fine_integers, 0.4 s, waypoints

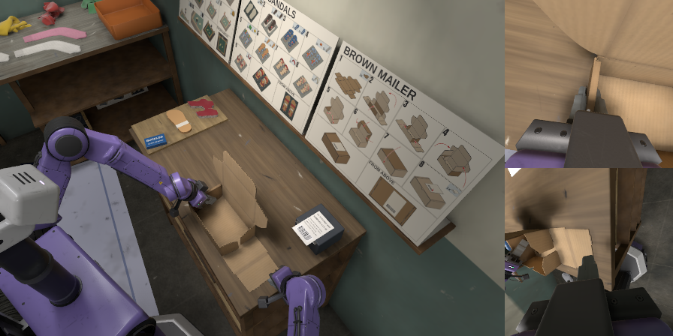R 433 -286 879, 16 54 -83, -21 -80 -56, 0. L 543 83 845, 54 -12 -84, -27 -96 -4, 14. Base. Camera 110 -479 1884, 48 40 -78, 63 -78 -1
43259,-28587,87938,-25315,3359,-1166,0,54278,8305,84523,29384,-4263,8861,1424,0,0,0

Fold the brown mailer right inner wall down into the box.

43585,-27862,85851,-24261,3363,-1212,0,54697,8762,83999,27808,-3005,8111,1001,1,0,-2
